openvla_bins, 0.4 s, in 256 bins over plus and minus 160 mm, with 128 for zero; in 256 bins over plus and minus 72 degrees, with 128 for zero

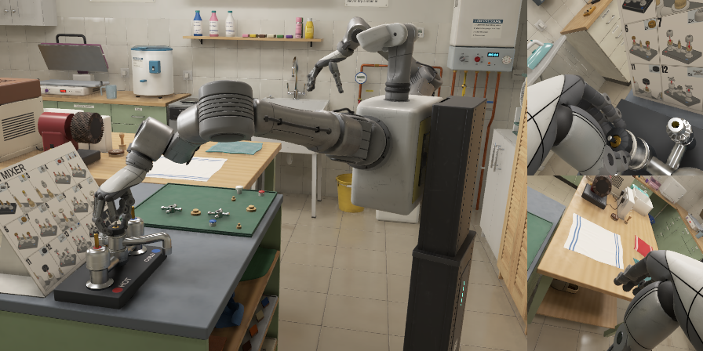R 228 -323 1905, -1 96 28, -86 -16 49, 104, tips 9 -10 133, 25 112 135, 7 113 135, -11 113 131. L -353 120 1220, -1 96 28, 68 -20 71, 27, tips 15 -29 133, 26 -70 135, 5 -74 135, -11 -45 62. Base. Camera 1464, 2 -96 -28

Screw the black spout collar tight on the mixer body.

128 128 128 128 128 128 255 128 128 128 128 128 128 128 128 128 128 128 128 130 128 128 126 207 151 30 127 128 128 128 128 128 128 128 128 127 127 127 128 128 128
